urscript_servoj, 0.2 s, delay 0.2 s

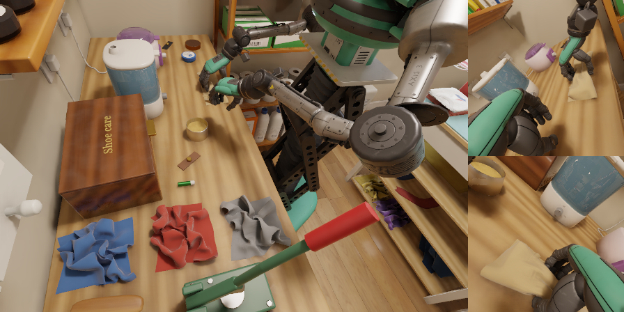R joints -28 19 -2 118 12 -51 5, 328 -234 20, 0 0 -100, 99 12 0, 44, tips 15 18 124, 21 77 125, 4 77 125, -13 77 122, -27 79 109. L joints 45 46 -90 119 13 -34 43, 330 -24 102, 14 -19 -97, -56 79 -24, 24, tips 15 -27 125, 21 -67 126, 4 -67 125, -13 -67 122, -27 -69 109. Torso joints 439. Base. Camera 492 596 614, -21 -59 -78, -97 22 10
servoj([-0.4944, 0.3292, -0.0419, 2.0565, 0.2176, -0.8874, 0.0804]) # right
rq_move(138) # right
set_thumb([0.015, 0.018, 0.124]) # right
set_index([0.021, 0.077, 0.125]) # right
set_middle([0.004, 0.077, 0.125]) # right
set_ring([-0.013, 0.077, 0.122]) # right
set_little([-0.027, 0.079, 0.109]) # right
servoj([0.7868, 0.8016, -1.5771, 2.0721, 0.2230, -0.5897, 0.7583]) # left
rq_move(191) # left
set_thumb([0.015, -0.027, 0.125]) # left
set_index([0.021, -0.067, 0.126]) # left
set_middle([0.004, -0.067, 0.125]) # left
set_ring([-0.013, -0.067, 0.122]) # left
set_little([-0.027, -0.069, 0.109]) # left
set_torso([0.439])
set_base([0.000, 0.000, 0.0000])

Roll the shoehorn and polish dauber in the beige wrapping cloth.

servoj([-0.4809, 0.3437, -0.0268, 2.1316, 0.2330, -0.9746, 0.0933]) # right
rq_move(129) # right
set_thumb([0.015, 0.017, 0.124]) # right
set_index([0.021, 0.076, 0.125]) # right
set_ring([-0.013, 0.076, 0.122]) # right
set_thumb([0.015, -0.028, 0.125]) # left
set_index([0.021, -0.067, 0.125]) # left
set_ring([-0.013, -0.066, 0.121]) # left
set_base([0.000, 0.000, -0.0001])
